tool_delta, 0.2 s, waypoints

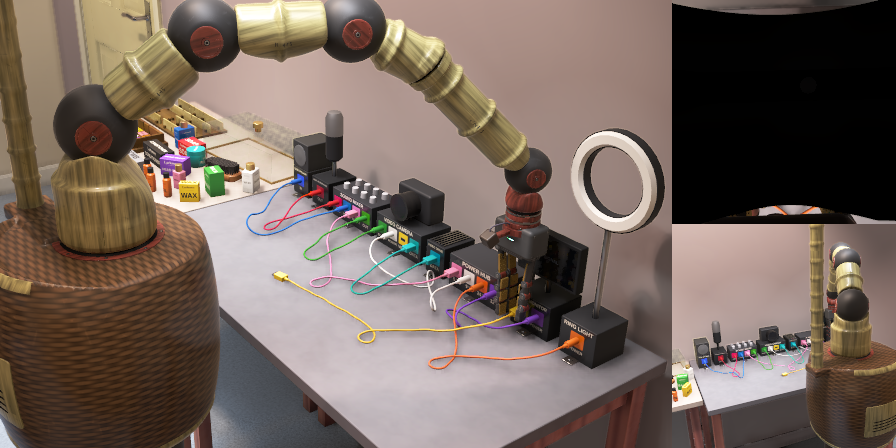R 338 843 1417, 0 100 0, 58 0 -81, 25. Base. Camera 1697, 0 43 90, 100 0 0

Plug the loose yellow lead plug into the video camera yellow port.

R488499470 B500500500
